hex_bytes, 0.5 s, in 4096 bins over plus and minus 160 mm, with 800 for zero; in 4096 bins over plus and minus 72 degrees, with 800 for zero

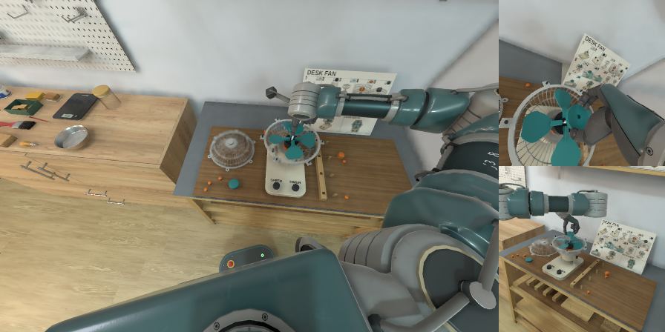R 180 473 439, 1 100 1, 54 -1 84, 44, tips 15 14 124, 24 73 125, 6 74 125, -10 42 56, -22 42 51. Base. Head -14 60. Camera 724, 0 87 49, 100 0 0

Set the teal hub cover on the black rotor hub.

81F7D489C8018047FEB10800800800800800800800800800800800800800800800800800800800800
